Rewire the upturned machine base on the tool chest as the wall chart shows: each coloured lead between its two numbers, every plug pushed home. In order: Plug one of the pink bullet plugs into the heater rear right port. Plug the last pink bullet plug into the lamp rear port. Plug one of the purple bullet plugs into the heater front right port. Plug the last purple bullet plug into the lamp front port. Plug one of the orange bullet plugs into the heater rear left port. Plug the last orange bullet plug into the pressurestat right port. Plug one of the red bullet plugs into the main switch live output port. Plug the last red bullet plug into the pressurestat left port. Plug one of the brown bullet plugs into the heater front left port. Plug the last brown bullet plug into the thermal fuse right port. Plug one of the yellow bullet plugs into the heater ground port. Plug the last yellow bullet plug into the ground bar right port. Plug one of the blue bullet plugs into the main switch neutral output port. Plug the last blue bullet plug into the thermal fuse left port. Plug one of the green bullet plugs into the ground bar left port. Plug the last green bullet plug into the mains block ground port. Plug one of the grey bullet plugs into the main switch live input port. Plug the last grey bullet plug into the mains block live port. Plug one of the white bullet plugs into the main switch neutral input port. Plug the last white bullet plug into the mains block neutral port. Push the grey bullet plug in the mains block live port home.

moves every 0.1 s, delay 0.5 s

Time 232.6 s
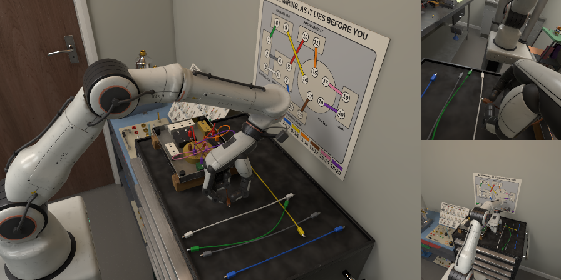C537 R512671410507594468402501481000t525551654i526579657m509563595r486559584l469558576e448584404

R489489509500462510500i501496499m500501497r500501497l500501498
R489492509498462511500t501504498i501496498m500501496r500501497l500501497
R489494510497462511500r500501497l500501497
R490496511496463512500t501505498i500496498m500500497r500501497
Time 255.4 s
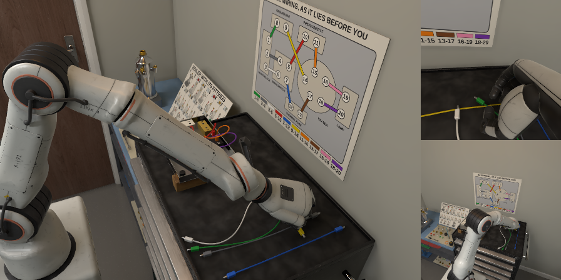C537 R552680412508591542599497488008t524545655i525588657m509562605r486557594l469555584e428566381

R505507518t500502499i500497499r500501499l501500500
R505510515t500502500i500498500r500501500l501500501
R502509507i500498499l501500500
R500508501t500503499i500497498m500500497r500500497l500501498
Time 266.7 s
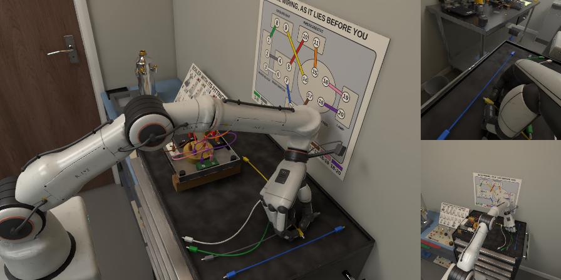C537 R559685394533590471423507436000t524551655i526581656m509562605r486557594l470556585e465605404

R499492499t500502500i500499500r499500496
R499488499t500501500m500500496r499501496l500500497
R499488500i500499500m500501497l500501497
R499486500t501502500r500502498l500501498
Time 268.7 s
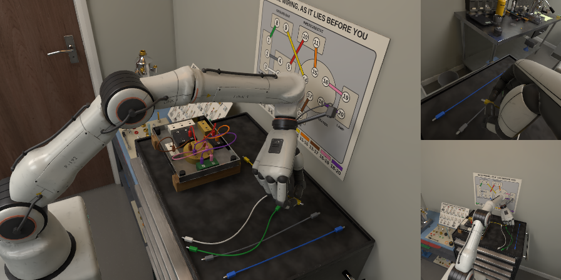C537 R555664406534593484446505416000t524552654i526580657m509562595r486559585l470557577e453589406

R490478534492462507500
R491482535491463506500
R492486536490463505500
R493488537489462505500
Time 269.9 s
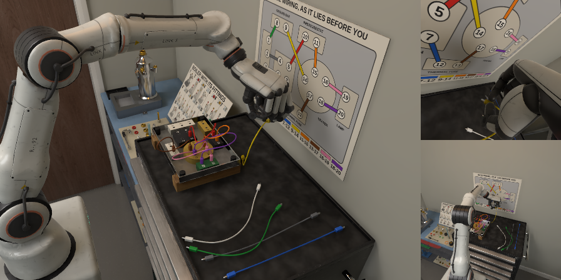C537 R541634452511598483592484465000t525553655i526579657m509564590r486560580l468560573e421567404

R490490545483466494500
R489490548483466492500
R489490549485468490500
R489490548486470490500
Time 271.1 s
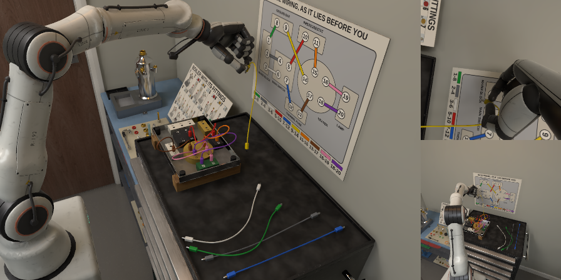C537 R532620508573563471538498592000t525553655i526579657m509564589r486561580l468560573e414567412

R472518465
R470518462t501504499i501495497
R469514460499507501500r500501499l501500499
R469510460499515501500m500501499
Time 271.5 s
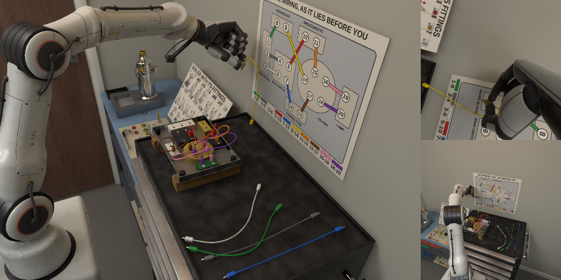C537 R528620513579557478527500596000t525553655i526579657m509564589r486561580l468560573e412566410

R471504464499522501500
R474500466499528501500
R474501467499533501500
R474506467499535501500
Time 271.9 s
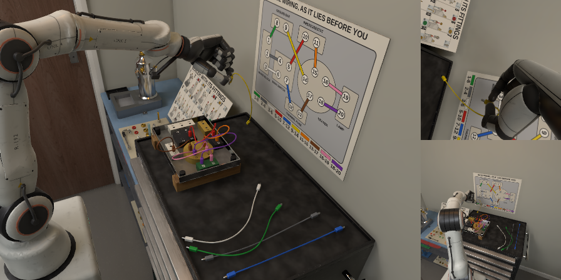C537 R516627499580557479526499597000t524553655i526579657m509563590r486560581l469559574e402560397

R476519471498532501500
R481534477498527501500
R487544484498518500500
R492546490
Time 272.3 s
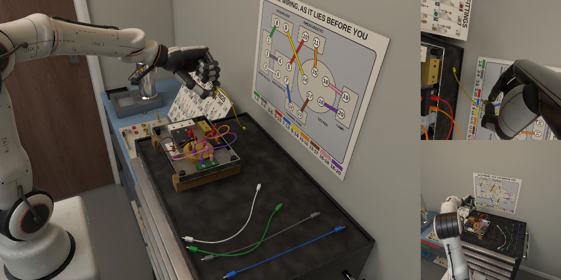C537 R504630484573557462547499588000t525553655i527578656m509564589r486561580l469559573e397559391

R495542493
R496534495
R497522496
Rt500505497i500497499r499500499
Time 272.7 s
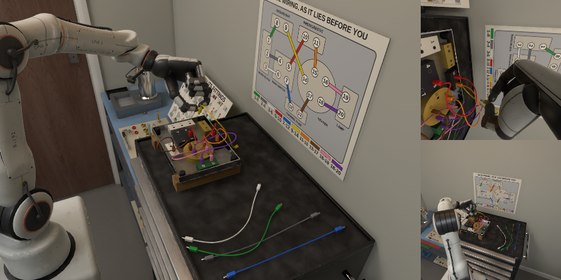C537 R491638468545558433583499555000t525553655i527578656m509564589r486561580l469559573e399561401

hold
Rt500504498i500498500m500499501r499500500
Rt500503498i500499499m500499503r500499503l501499502
Rm500499505r500499504l501499503
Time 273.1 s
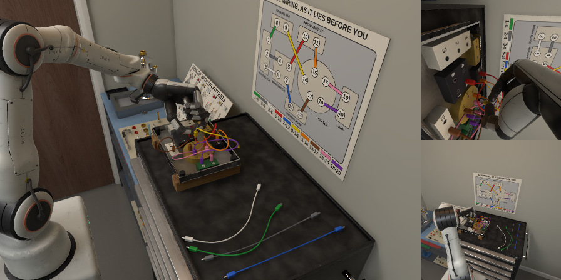C537 R489656465541557429587500549000t525552656i527578655m509564589r486561580l469559573e402563408

Ri500498499m500499505r500499504l501499504
Rr500499503
hold
hold
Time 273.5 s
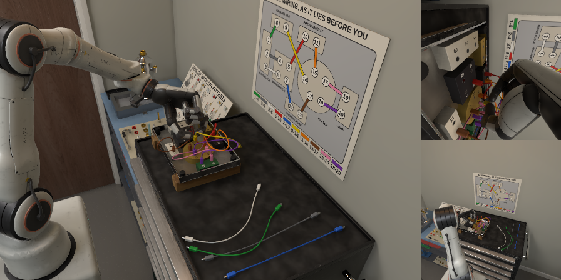C537 R488659465541557429587500549000t525553655i526578656m509564590r485561580l469559572e402564409

hold
hold
hold
hold
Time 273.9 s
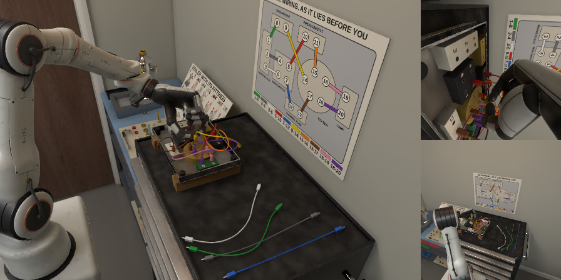C537 R488659465540557429587500549000t525553655i526579656m509562595r486559584l469558577e402564409

hold
hold
hold
hold
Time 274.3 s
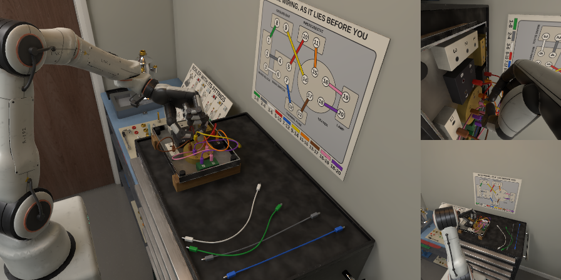C537 R488659465540557429587500549000t525553655i526579656m509562595r486559585l469558577e402564409

hold
hold
hold
hold
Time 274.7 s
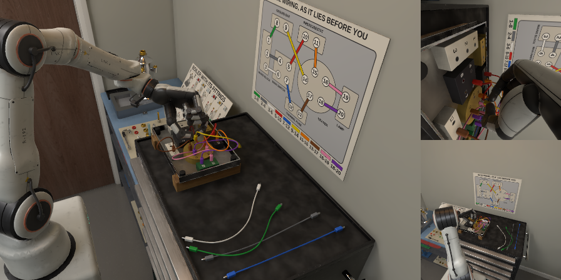C537 R488659465540557429587500549000t525553655i526579656m509562595r486559585l469558577e402564409

hold
hold
hold
hold
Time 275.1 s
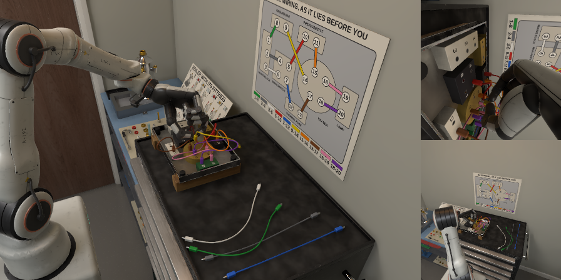C537 R488659465540557429587500549000t525553655i526579656m509562595r486559585l469558577e402564409

hold
hold
hold
hold
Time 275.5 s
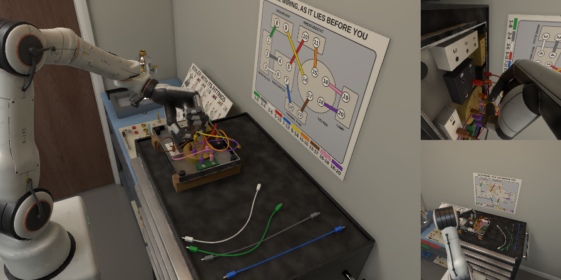C537 R488659465540557429587500549000t525553655i526579656m509562595r486559585l469558577e402564409

hold
hold
R504485500505502499500
R508469502511505497500i501497498
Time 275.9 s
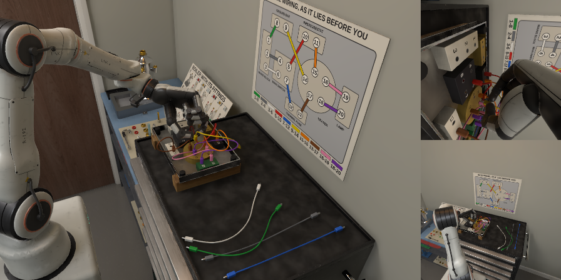C537 R488659465540557429587500549000t525553655i526579656m509562595r486559585l469558577e402564409

R512457503520512495500t501503499i501496498m500500499r500501499l501500499
R513452502528519494500r500501498
R514450499532523495500
R513454494532525495500t500504498m500501498r500500498l500501499
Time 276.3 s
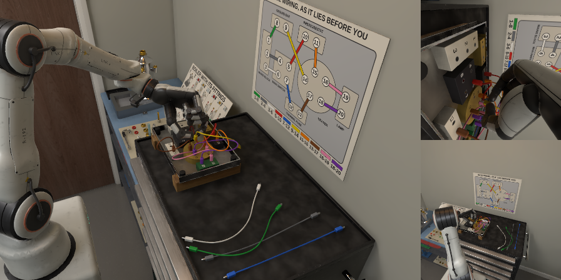C537 R488659465540557429587500549000t525553655i526579656m509562595r486559585l469558577e402564409

R511461484531528496500t500505497i500496498m500501497r500501497l500501498
R509468474530530497500t500506497m500501497l500501497
R506479464526531498500t501507497i501495498m500501497r500501497
R503487458524533498500i501494497
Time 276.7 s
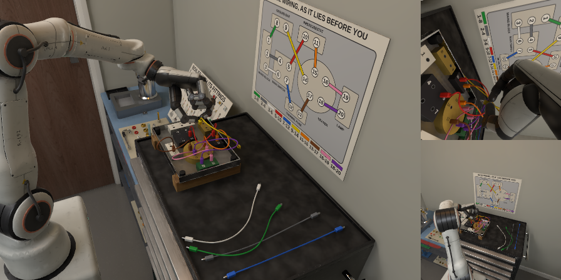C537 R493643467533574441594482531000t525553655i526578656m510562594r486559584l470558576e401561402

R501495457522534499500
R500498457521536500500
R500500459519536500500m500500499r499501499
R500502459517537500500
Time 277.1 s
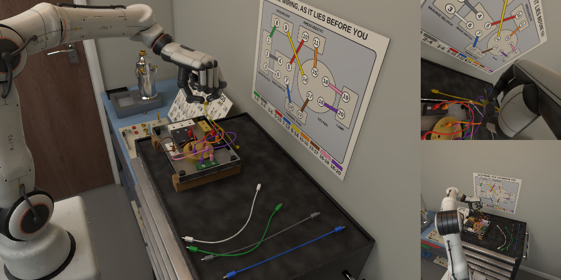C537 R497627463519594472595475479000t525553655i526578656m510563592r486560581l469559574e399559394

R500506461515538501500
R500510463514539502500
R501517465511539504500
R502524467509540505500
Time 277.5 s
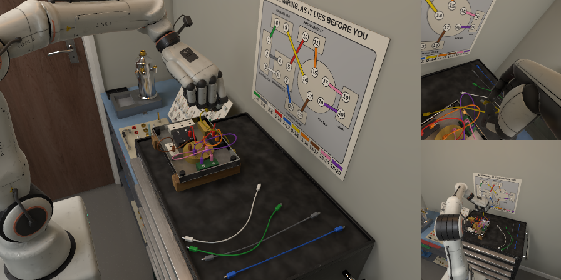C537 R498624446514599501569491428000t525553655i526578656m510564590r486560580l469559573e396558386

R504530473506540507500
R504537477505541509500
R505542481503540510500
R505545482501540511500
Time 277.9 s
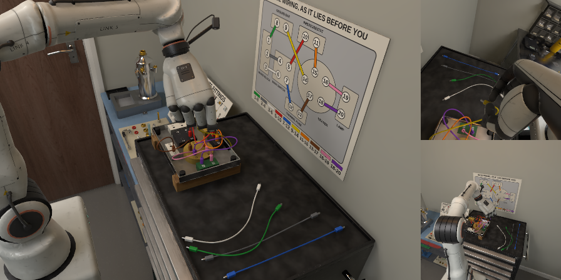C537 R498625431520596519518515403000t525553655i526578656m510564589r485561580l469559573e395558384

R505548484499539512500
R505549487497535513500
R503549490497530513500
R502546493497523512500
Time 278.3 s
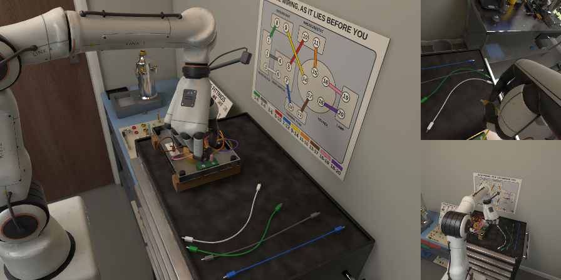C537 R500638419523596518457526414000t525553655i526578656m510564589r485561580l469559573e405560388

R500539496497513509500
R500531499499504506500
R499524500500500503500
R499518500
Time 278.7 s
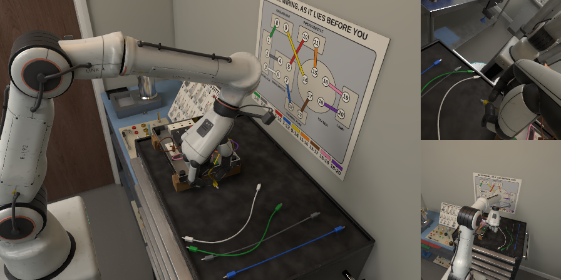C537 R502659411512599505412513454000t525553655i526578656m510564589r485561580l469559573e427567393

R499514500
R499510499
R499505499
R499502499t501505497i501496498
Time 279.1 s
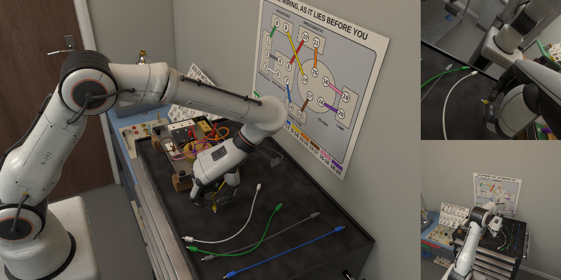C537 R502677409497600499403497476000t525553655i526578656m510564589r485561580l469559573e443576395

Rt500502499i500499499
Rt500499500i500501500
Rt500498501i500501500
Rt500497501i500502500
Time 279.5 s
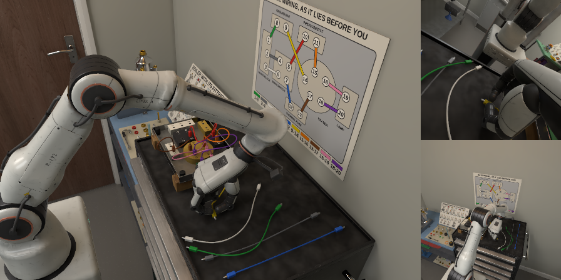C537 R502684409496600499403496475000t525553655i526578656m510564589r485561580l469559573e445578396

Rt500496501i500502500
Rt500495500i499506500m500499503r500499502l500499502
Rt500497499m500499508r500500505l501498505
Rm499499508r500498505l501498504
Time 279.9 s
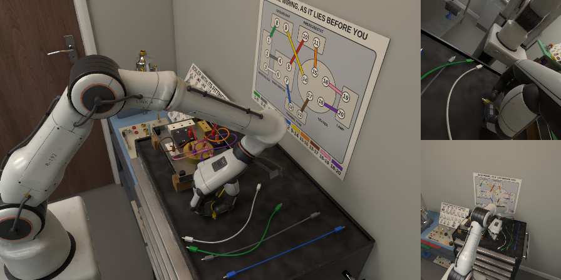C537 R502685409497600499403496475000t525553654i526579656m510564589r485561580l469559573e445578396

Rm499500509r501496506l501498508
Rt500498500i500502500m499499507r501497506
R499495500m500499507r500498505l501499505
R500489501l501500503
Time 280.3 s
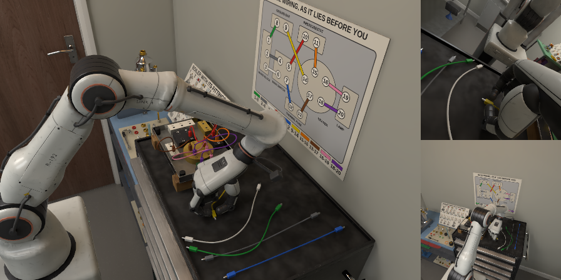C537 R502685409497600499403496475003t525549655i526582656m510564589r485561580l469559573e445578396

R501485505m500500503r500500503
R501484510r500500503
R500489508
hold
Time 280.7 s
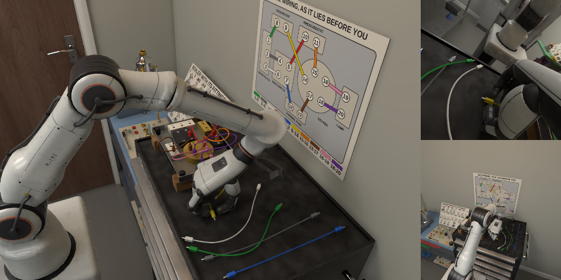C537 R502685409497600499403496475006t525547654i525587656m509562600r486557588l469556581e445578396

Rr500501501
hold
hold
hold
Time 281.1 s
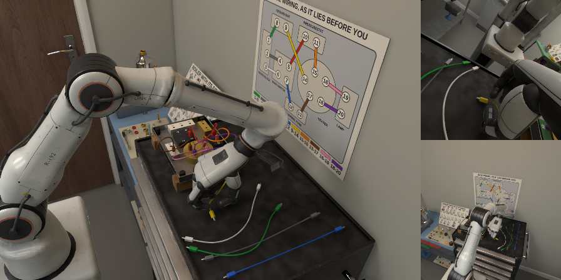C537 R502679412497600499403497475008t525545655i525588656m509561605r486557592l470556584e444578396

hold
hold
hold
hold
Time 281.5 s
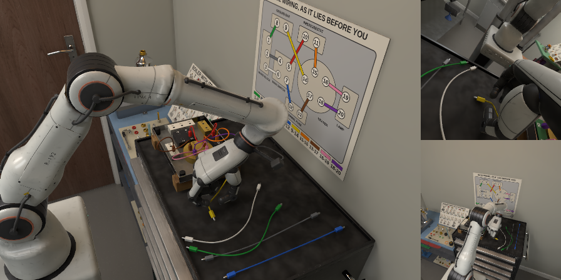C537 R502678413497600499403496475008t525545655i525588656m509561605r486557594l470556584e444577397

hold
hold
hold
hold
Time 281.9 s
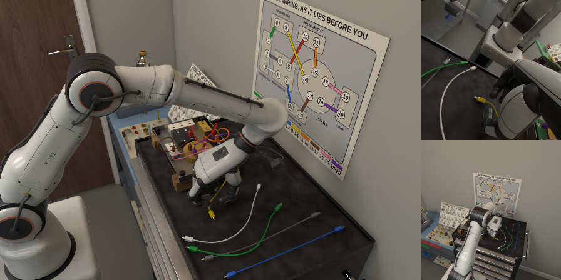C537 R502678413497600499403496475008t525545655i525588656m509561605r486557594l470556584e444578397

hold
hold
hold
hold
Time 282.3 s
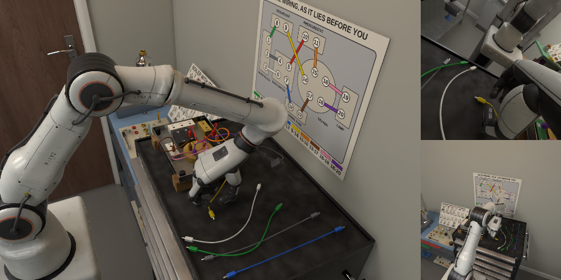C537 R502678413497600499403496475008t525545655i525588656m509561605r486557594l470556584e444578397

hold
hold
hold
hold
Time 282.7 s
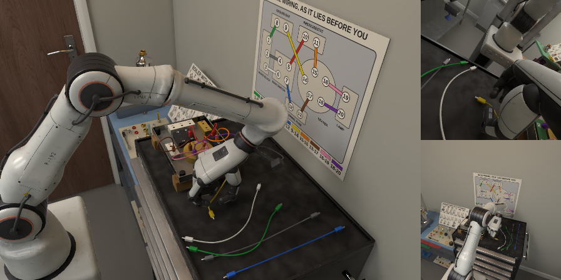C537 R502678413497600499403496475008t525545655i525588656m509561605r486557594l470556584e444578397

hold
hold
hold
hold
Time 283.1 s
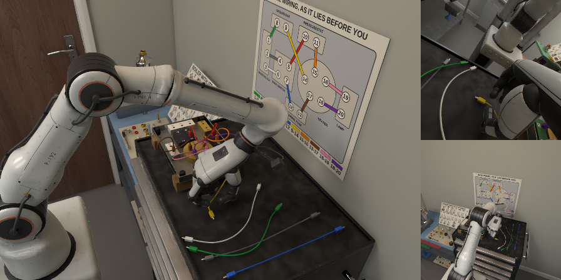C537 R502678413497600499403496475008t525545655i525588656m509561605r486557594l470556584e444578397

hold
hold
hold
hold
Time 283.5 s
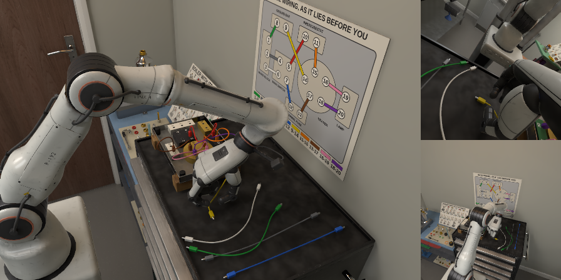C537 R502678413497600499403496475008t525545655i525588656m509561605r486557594l470556584e444578397

hold
hold
hold
hold
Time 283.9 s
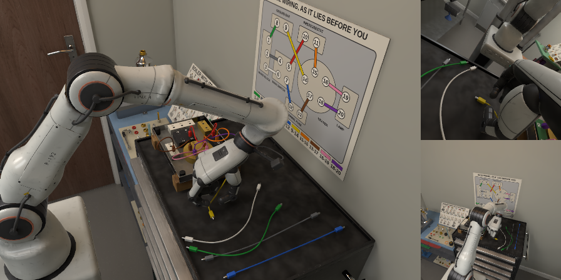C537 R502678413497600499403496475008t525545655i525588656m509561605r486557594l470556584e444578397

hold
hold
hold
R495508496492497498500
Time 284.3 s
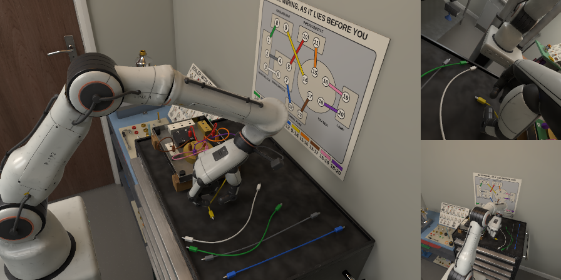C537 R502678413497600499403496475008t525545655i525588656m509561605r486557594l470556584e444578397

R491516493485493495500t500503499i500498499m500500499r500500499l500500499
R492516495484492495500t500502500i500498500m500501500r499500500l500500501
R496511497487494496500l501500500
R498509499493497498500t500503499i500497499m500500498r500500497l501500498
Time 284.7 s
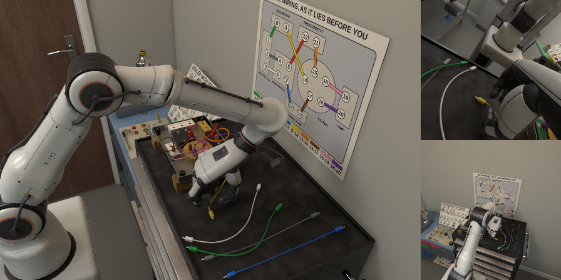C537 R502678413497600499403496475008t525545655i525588656m509561605r486557594l470556584e444578397

R498507499t500501500i500498500m500500501r501500500l501500500
Rt499503500i500495500r500500501l500500501
hold
Ri501495500
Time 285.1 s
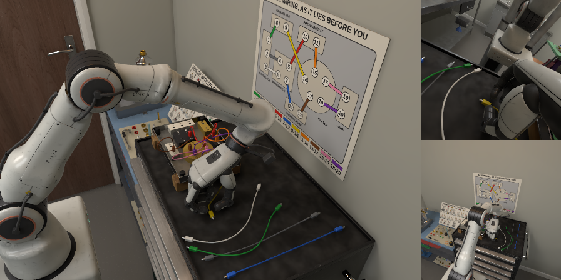C537 R500684410503598482405497468006t525547654i525587656m509561604r486557593l470556584e442578401

Rt500502501i501495500
Rt500502501
Rt500503501i500495500
Rt500499500i500499499r500500499l500500499
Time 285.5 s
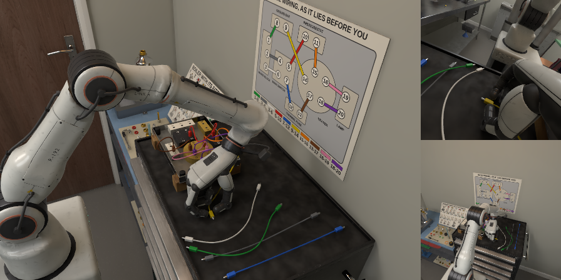C537 R500686409505597476406497466003t525549653i525585656m509561605r486557593l470556584e443578403

Rt500502499i500497498m500500497r500500497l501500497
R499503499t500504498i501496497m500499495r500500496l501501496
R499502499r500500496l501501496
R498498499t500505499i501495498m500500495r500500496l501501496
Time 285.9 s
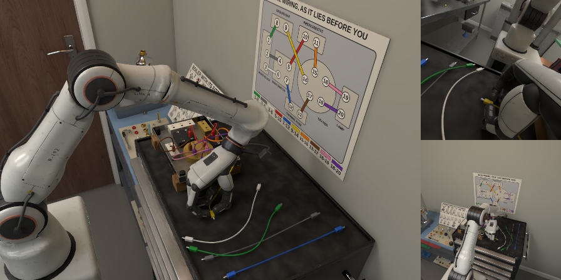C537 R500686409505597476406497466000t525551654i526579657m509562605r486557594l470556585e443578403

R498494499m500500495r500500496l501501497
R499490499t500504499i500496498r500501496l501501497
R499487499t500502500i500498499m500500496r500501496l500501497
R500485499t500501500m500501496r500501496l500501497
